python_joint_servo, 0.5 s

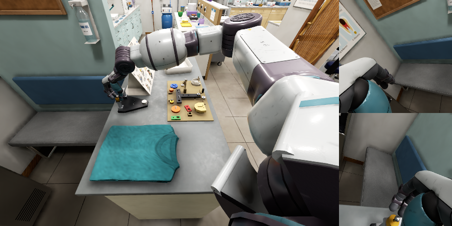R joints 120 58 -109 103 67 -47 40, 778 -276 116, 0 -2 -100, 96 28 -1, 32, tips 21 32 153, 34 84 154, 9 85 155. L joints 107 39 -45 106 61 -111 49, 721 175 466, 1 0 -100, -100 0 -1, 119, tips 22 14 152, 30 -130 154, 6 -130 154. Torso joints 484. Base. Head -47 45. Camera 169 -59 569, 48 -51 -71, -73 -68 0
right.servo_j([2.099, 1.014, -1.899, 1.801, 1.176, -0.818, 0.693])
right.gripper.move(0.032)
right.move_thumb(0.021, 0.032, 0.153)
right.move_index(0.034, 0.084, 0.154)
right.move_middle(0.009, 0.085, 0.155)
left.servo_j([1.859, 0.673, -0.784, 1.848, 1.062, -1.931, 0.848])
left.gripper.move(0.119)
left.move_thumb(0.022, 0.014, 0.152)
left.move_index(0.030, -0.130, 0.154)
left.move_middle(0.006, -0.130, 0.154)
torso.move(0.484)
base.move(0.000, 0.000, 0.000)
head.move(-0.818, 0.794)

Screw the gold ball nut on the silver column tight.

right.servo_j([2.016, 1.014, -1.776, 1.627, 1.799, -0.785, -0.360])
right.gripper.move(0.033)
left.servo_j([1.872, 0.669, -0.781, 1.845, 1.064, -1.937, 0.847])
torso.move(0.480)
